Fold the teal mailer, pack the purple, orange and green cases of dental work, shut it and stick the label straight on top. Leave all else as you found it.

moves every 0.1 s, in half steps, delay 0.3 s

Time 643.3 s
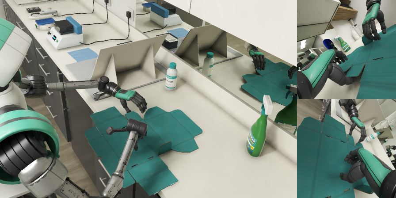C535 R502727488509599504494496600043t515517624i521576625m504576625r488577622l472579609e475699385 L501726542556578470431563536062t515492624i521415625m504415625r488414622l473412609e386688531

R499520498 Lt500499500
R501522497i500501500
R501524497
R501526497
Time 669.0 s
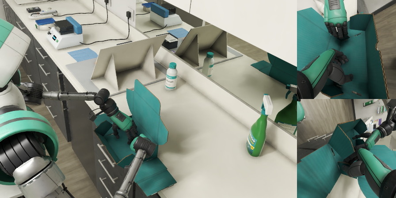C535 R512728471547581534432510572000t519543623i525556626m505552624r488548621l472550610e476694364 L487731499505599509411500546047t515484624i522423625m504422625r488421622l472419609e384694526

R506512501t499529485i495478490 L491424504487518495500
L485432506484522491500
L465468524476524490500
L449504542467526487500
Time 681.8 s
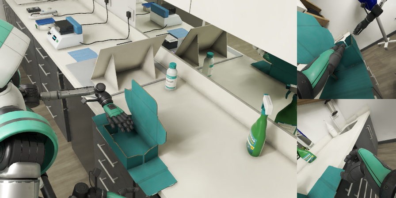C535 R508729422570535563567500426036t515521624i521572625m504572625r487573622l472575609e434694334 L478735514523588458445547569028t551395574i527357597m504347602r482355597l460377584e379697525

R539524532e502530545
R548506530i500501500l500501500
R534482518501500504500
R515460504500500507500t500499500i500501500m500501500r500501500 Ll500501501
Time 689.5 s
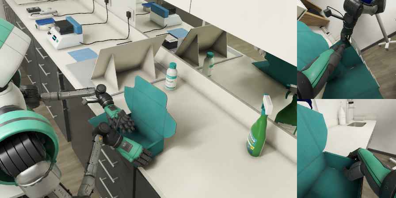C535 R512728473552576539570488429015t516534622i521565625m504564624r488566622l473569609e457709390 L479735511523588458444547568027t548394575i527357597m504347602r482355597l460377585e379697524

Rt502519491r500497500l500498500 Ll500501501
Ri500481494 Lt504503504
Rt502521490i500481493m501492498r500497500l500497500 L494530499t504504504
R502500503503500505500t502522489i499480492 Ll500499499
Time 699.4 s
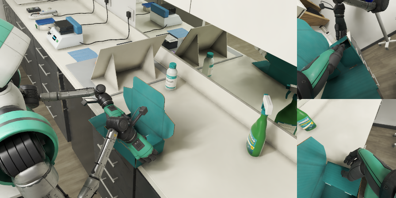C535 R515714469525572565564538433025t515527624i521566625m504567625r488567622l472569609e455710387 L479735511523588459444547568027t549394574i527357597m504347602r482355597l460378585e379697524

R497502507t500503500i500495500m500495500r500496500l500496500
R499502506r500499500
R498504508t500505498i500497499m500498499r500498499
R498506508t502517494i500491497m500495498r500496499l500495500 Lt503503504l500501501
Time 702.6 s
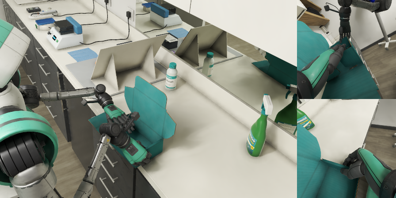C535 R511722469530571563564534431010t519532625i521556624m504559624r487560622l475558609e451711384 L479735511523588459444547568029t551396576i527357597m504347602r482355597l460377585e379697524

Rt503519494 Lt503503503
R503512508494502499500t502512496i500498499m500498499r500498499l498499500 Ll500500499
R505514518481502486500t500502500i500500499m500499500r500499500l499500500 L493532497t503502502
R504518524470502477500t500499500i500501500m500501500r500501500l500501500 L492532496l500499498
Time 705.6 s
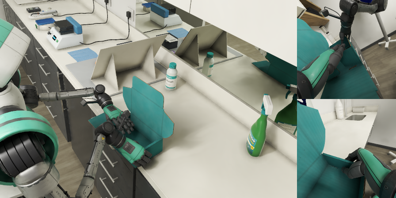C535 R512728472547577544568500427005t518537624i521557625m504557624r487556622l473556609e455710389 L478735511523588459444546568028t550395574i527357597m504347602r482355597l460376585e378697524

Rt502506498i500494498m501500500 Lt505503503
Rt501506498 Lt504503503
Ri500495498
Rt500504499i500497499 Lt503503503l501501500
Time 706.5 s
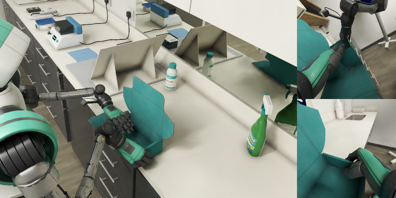C535 R512728472547577544568500427006t517536624i521557625m504558624r487557622l473556609e454710389 L478735511523588459444546568027t548394574i527357597m504347602r482355597l461378585e378697524

Rt500499500m501501500l500501500 Lt503503503l499501501
Rt500498500i500502500m501502500r500502500l500503500 Ll499500500
Rm500502500r500502500 Lt504504504
Ll500501501
Rm500499500
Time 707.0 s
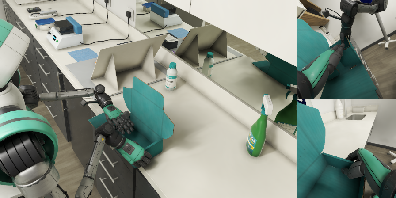C535 R512729472547577544568500427009t517534625i521559625m504558625r487558622l473556609e454710389 L478735511523588459444547568027t549393574i527357597m504347602r482355597l460376584e378698524

Rt500501499m500499500 Ll501502502
Rt500502499 Ll500501501
hold
Rt497501500i500499500m499500501r500497499l500498500
R502500503499498498500t497500500i500496500m499497501r500494499l500495500
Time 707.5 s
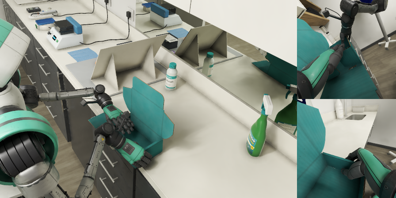C535 R512729472546577544568500427012t518532624i521560625m505559625r487559622l473559609e454710389 L478735511523588459444547568027t548394574i527357597m504347602r482355597l460377585e378698524

R505500504497498495500t498500500m500496500
R505500504495498496500i499500500m500495500r501500500l500496500
Rt500504499i500499499m500499499r501499500l500499500
Rt501513497i500494498m500498499r501499500
R501502504500500500500t502521493i500490496m501496497r500498499 Lt503503504
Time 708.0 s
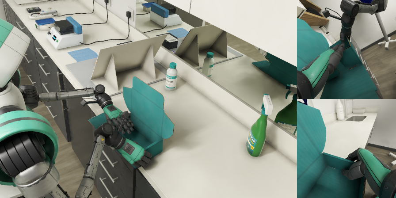C535 R513729472548577543569498428011t516531625i521558626m504557625r487555622l473555609e455710389 L478735510523588459444546568027t549394574i527357597m504347602r482355597l460377585e378698524

Rt502522492i499488496m501494497r500496499
Rt502518493m500494497r500496498
Rt502518493i499488495m500493497l500499500 Lt503504504
Ri499487495r501496498 Lt503504504
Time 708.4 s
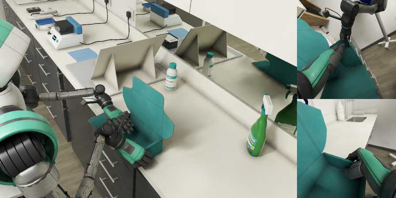C535 R512729472548577543569497428005t516537623i521557625m504556625r488555622l473554609e455710389 L478735510523588459444546568027t549394574i527357597m504347602r482355597l460377585e378698524

Rl500498500 L494528499
L494496499498496504500
L497454499499490506500t504503503l501500500
L507416503498486501500t502501502
Rt502519492m500495498r500499500 L512400507498486501500t503499498
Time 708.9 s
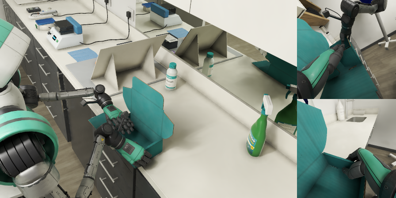C535 R513729472548577543569497428004t515537624i520556625m504556625r488555621l473553610e455710389 L478735510523588459443546568028t548395575i527357597m504347602r482355597l460377585e378698524

L513412505498488501500t503499497l499500500
L513430505498490501500t503499497l499500500
R502500499 L508460504
L502486503500498500500
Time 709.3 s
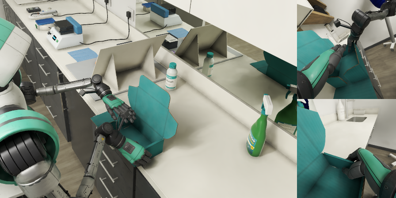C535 R513729473548577542569497428004t516537624i520556625m504555625r488554621l473552610e455710389 L479718511525589461436545562030t553397577i527357597m504347602r482355597l461377585e374695527

hold
Lt501500500
hold
Lt501500500
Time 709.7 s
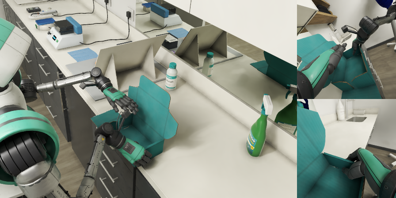C535 R513729472548577542569497428004t516537623i520556625m503555625r488554621l473552610e455710389 L481711512526589462433545559029t556396575i527357597m504347602r482355597l460377585e375693529

L501500497t499500500
hold
L499500498t499500500
hold
Rt502519493m501495498r500498499
hold
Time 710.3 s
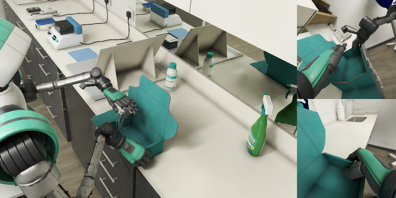C535 R513729472548577542569497428004t516537623i520556625m503555625r488554621l473552610e455710389 L481711512526589462433545559029t556396575i527357597m504347602r482355597l460377585e375693529

Lt502500500i500501501
Lt516514508i499507508m500504504r500501502
Lt523541526i497519518m500517514r502509509l502502503
Lt506571542i496528522m500526518r503516514l504504506
Lt466589543i496528518m500532516r504526518l508511512
Lt444578526m500529510r503522513l510516514
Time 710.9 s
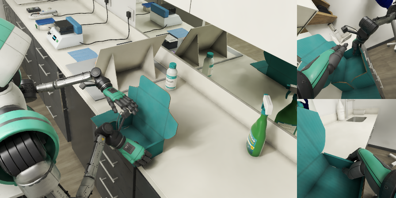C535 R513729472548577542569497428004t516536624i520556625m504555625r488554621l473552610e455710389 L481711512526589462433545559033t564403579i526360601m504349604r482356598l460377585e374693529

Lt453545509i498511505m500521505r502516508
Lt476524497i499505502r501513505
Lt490510497m500504501l501502502
Lt493506498
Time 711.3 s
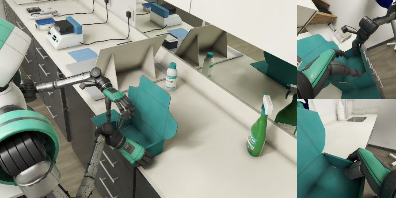C535 R513729472548577542569497428004t516536624i520556625m504555625r488554621l473552610e455710389 L481711512526589462433545559094t534497626i522391622m504387624r487383618l470391599e374693529

L513498487t495493501i500508501m500505500r500506501l501502501
L544496458503494498500t497485501i500514501m500511500r500511500l501507504
L569494434507490495500t499484501i500515501m500512500r500512500l501508504
L578494422507488493500t500491500i500513500m500512500r500512500
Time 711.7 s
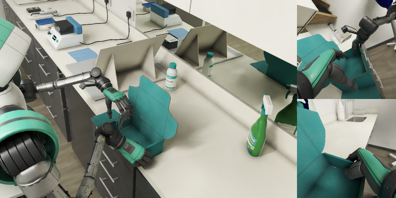C535 R513729472548577542569497428004t516536624i520556625m504555625r488554621l473552610e455710389 L481711512526589462433545559096t517512623i521395624m504394625r487393621l471396602e374693529

L578496422507486493500t500506500i500513500m500512500r500512500l500507503
L576498426507486493500i500511500m500512500r500512500l500507503
L565506436507488493500i500505500m500512500r500512500l500510502
L548526453504492495500t500496500i500499500m500499500r500506500l500510501
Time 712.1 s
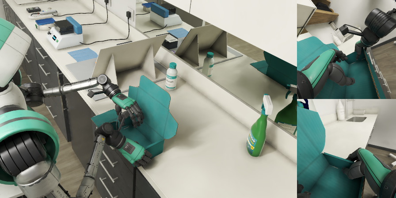C535 R513729472548577542569497428004t516536624i520556625m504555625r488554621l473552610e455710389 L496710498531589467431545556070t515496624i521413625m504408625r487408622l472404607e383695525

L528534471t500483501i500504500m500499500r500504500l500508500
L511522488t500498500i500502500m500503500r500502500l500501500
Lt500497499m500505500l500502500
Lt500496499m500505500
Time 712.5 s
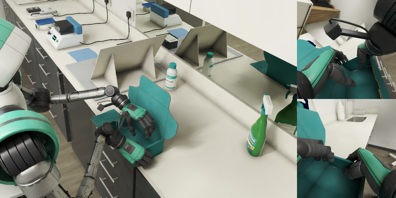C535 R513729472548577542569497428004t516536624i520556625m504555625r488554621l473552610e455710389 L508713486536589472428545553068t515501625i521420625m504417625r487420622l472417609e393697519

Lt500491499
Lt500496500i500501500
Lt501485499i500508499m500505499
L505502497t500495500i501500500m499500500
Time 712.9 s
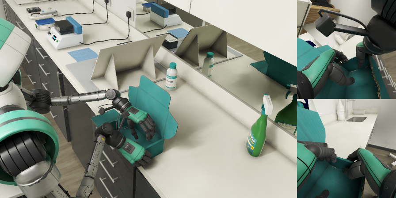C535 R513729472548577542569497428004t516536624i520556625m504555625r488554621l473552610e455710389 L509715485536589473429546553056t515493624i521422625m504422625r487422622l472420609e394698517

L517506489t500491500i500502500m500501500
L518510488t499502500i500495500m500497500
L508518494i500497500
L499522503t500503500m500499500
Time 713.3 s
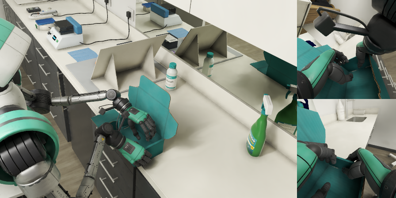C535 R513729472548577542569497428004t516536624i520556625m504555625r488554621l473552610e455710389 L510715484536589472429546553042t515482624i521426625m504424625r487422622l472420609e394698517

L495524506
L495524506
L495524506
L496518505
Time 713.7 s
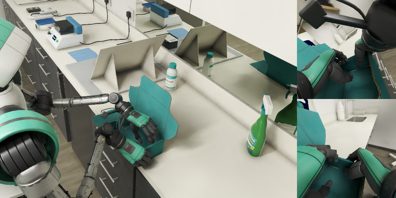C535 R513729472548577542569497428004t516536624i520556625m504555625r488554621l473552610e455710389 L512719484536589472429546553046t515484624i521423625m504422625r487422622l472420609e396699515

hold
hold
Rt501519493i500486495 L500500500
hold
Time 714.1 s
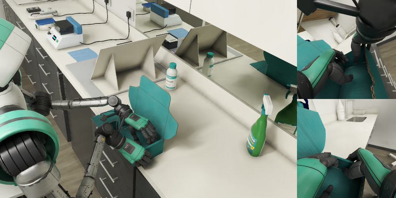C535 R513729472548577542569497428004t516536624i520556625m504555625r488554621l473552610e455710389 L511724485536589473429546553047t515484624i521422625m504422625r487422622l472420609e394700514

L500486500
L500462500
L503450493
L508458483
L510474479
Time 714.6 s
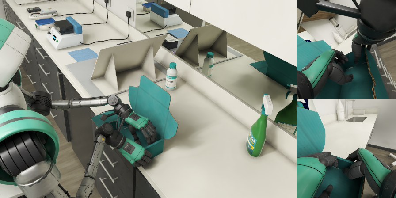C535 R513729472548577542569497428004t516536624i521555625m504555625r488553621l473552610e455710389 L511722485537589473429546553047t515484624i521422625m504422625r487422622l472420609e394699515

Ri499487494m500496498r500499500 L507488488
L503500498
L500510500
L498516501
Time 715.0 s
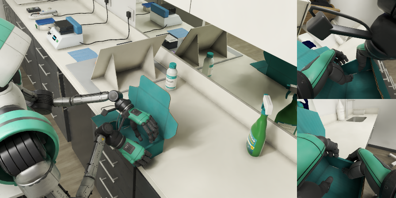C535 R513729472548577542569497428004t516536624i521555625m504555625r488553621l473552610e455710389 L512714482536589473429546553047t515484624i521422625m504422625r487422622l472420609e397698516

L497520502
L496524505
L495526506
L493532507
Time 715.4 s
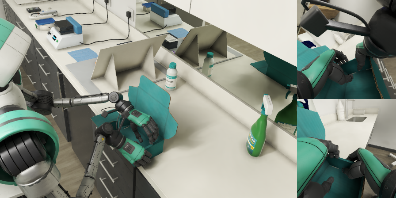C535 R513729472548577542569497428004t516536624i520555625m504555625r487554621l473552610e455710389 L512717482536589473429546553047t515484624i521422625m504422625r487422622l472420609e397698515

L495540506i499505500
L496540505i499509500
L498536504i498514501
Li498519501
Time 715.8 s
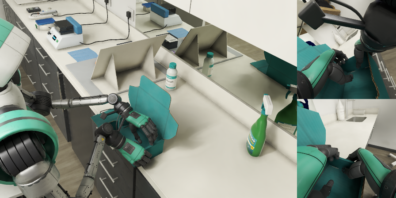C535 R513729472548577542569497428004t516537624i520556625m504555625r487554621l473552610e455710389 L511719483539588471430548552051t515484624i522414625m504422625r487422622l472420609e395699515

Li498522500
Ri500484493m500496498r500498499 L501530502i498526499
Li498529499
Li498531498
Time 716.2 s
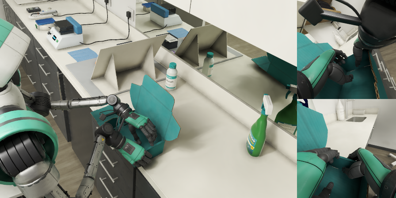C535 R513729472548577542569497428004t516537624i520557625m504555625r487554621l473552610e455710389 L511720483540587470431550552054t515484624i522407625m504422625r487422622l472420609e394700514

Li498533497
Li498533496
Li499533495
Ri497486494m501497499 Li499532494
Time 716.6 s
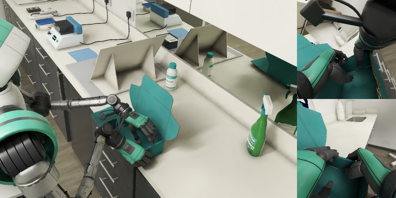C535 R513729472548577542569497428004t516537624i523556625m503555625r487553621l473552610e455710389 L511719483541586470431551552052t515484624i521412626m504422625r487422622l472420609e394700514

L498544504i500532493
L496550505i499533493
L495556506i499533492
L495562506i499534492
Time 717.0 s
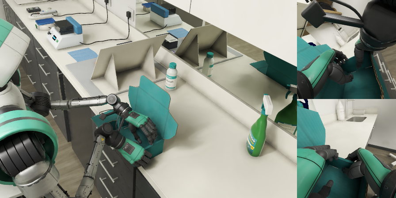C535 R513729472548577542569497428004t516536624i522556625m504555625r487553621l473552610e455710389 L511719483541586470431551552050t515484624i521417626m504422625r487422622l472420609e394700514

Li500535492
Li500537492
hold
Li499538491
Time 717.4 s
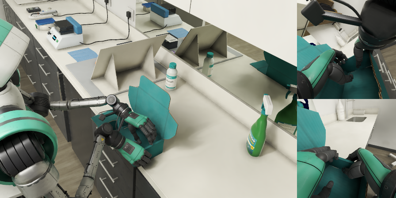C535 R512729472548577542569497428004t516536624i520556625m504555625r487553621l473552610e455710389 L511719483542585469432553551051t515484624i520414625m504422625r487422622l472420609e393700514

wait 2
R503500501t501518493 Li499538491
R503504501t501515494i500488495m500497499r501499500
R504506502t501513496i500489496m500498500
R504508502t501512496
Rt500511496i499490496
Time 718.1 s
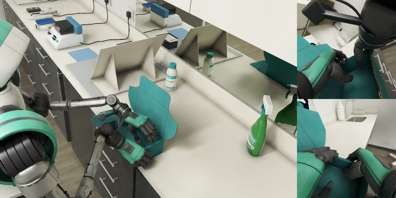C535 R513729472548577543569497428004t515536624i520556625m504555625r487553621l473552610e455710389 L511720483543585468432553551051t515484624i521414625m504422625r487422622l472420609e393701514

Rt500511496i499491496m500499499
Rt500510497i499491497
Ri499492497r499500500
Rt500510497m500499500
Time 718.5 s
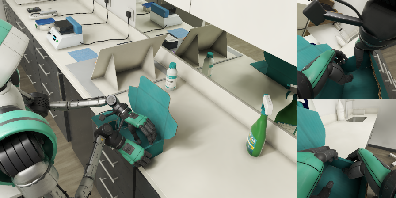C535 R513729472548576543569497428005t516536624i522556625m504555626r488553621l473552610e455710389 L511720483542585469432553551051t515484624i521414625m504422625r487422622l472420609e393700513

hold
Rt500509497r501499500
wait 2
R504500502 L501508504t500499500i500525496m500501500r500501500l500501500
R504494502i499493497 L502462506t500495500i500508500m500505500r500505500l500505500e516474530
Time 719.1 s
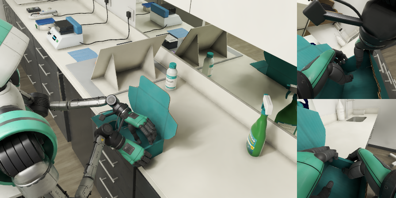C535 R513729472548576543569497428005t516535624i521556625m504556626r487554621l473552610e455710389 L511720483542585468432553551051t515484624i521415625m504422625r487422622l472420609e393700514

Rt500504499i500498499 L489428522i501500500
R501496502t501500500i500501500m500501500r500501500l500501500 L469410536503498505500i500484502
R497496499t501499500i500502500m500502500r500502500l500502500 L447430546495484511500i500503501m500499500
R496490498t500498500i500502500m500503500r500503500l500503500 L437454550488468518500t501491498i500513499m500501499
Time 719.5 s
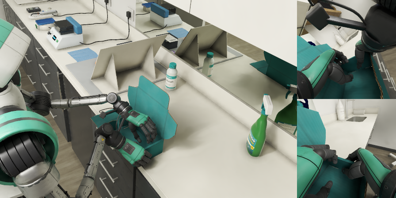C535 R513729472548577543569497428005t515535624i521555625m504555626r488553622l473552610e455710389 L511717484538588471429548552040t515483624i521432623m504424625r487423622l472421609e394699516

R494460495497494499500t500498500i500503500m500503500r500503500l500503500e515494494 L436474551483460521500t500499500i500505500m500501500
R493432493494488502500t500495500i500506500m500507500r500507500l500506500e525492490 L437482553483458521500t500499500i500501500m500501500
R495436493488472503500t500490500i500511501m500512500r500511500l501512500e529488478 L437486553483456521500t499504501i500498501m500500501
R498452494482456505500t500492500l500514500e534486465 L434488552480456521500
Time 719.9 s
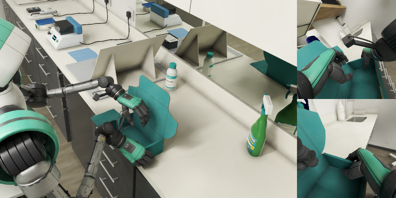C535 R513728473548577543569497428009t516533624i521558625m504557626r488555622l473554610e455710389 L501702494535590472420544541037t515478624i521426625m504426625r487427622l472425609e386695525

R499460496479450505500t499495500i500506500r500509500l500509500e538482460 L434490552480458521500i500501500
R499462498479448505500l499507500e540478466 L436490551481458522500
R501462502479448505500 L440488553481456522500
R502464503477448506500 L440488553481456522500
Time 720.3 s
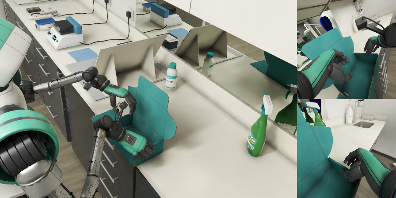C535 R512715471537582544583493444028t516525625i521568626m504568626r488566622l474566610e461707385 L487698505530591470406534507036t515478624i521427626m504427625r487427622l472425609e371694528

R502462503477448506500 L438488555481458522500
R501464504481452504500 L444488553483460521500
R499476503489470502500 L467494533489476512500e471472518
L488498511496492505500e476454529
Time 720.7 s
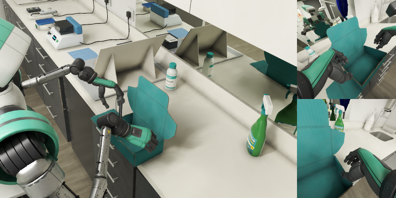C535 R511708471517590540598490482031t515523625i521570625m504570626r488571622l473572610e470702378 L473695517526590467406517472036t515479624i521428625m504427625r487427622l472425609e359691530

R502500499498498501500 L498500501e480444535
Le482440534
Le484442530
Rt500499500i500501500m500501500r499501500l500501500 L498500501e484444526
